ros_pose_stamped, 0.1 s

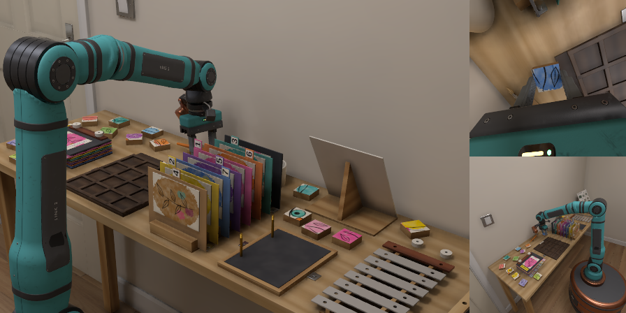R 650 -44 58, -6 -11 -99, -91 41 1, 49. Camera -798 -1003 817, 79 47 -40, 51 -86 0
pose: {position: {x: 0.6497, y: -0.0442, z: 0.0580}, orientation: {x: 0.543, y: -0.837, z: 0.029, w: 0.053}}
gripper: {position: 0.0489}

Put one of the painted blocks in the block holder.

pose: {position: {x: 0.6089, y: 0.0114, z: 0.0652}, orientation: {x: 0.404, y: -0.913, z: 0.018, w: 0.055}}
gripper: {position: 0.0389}
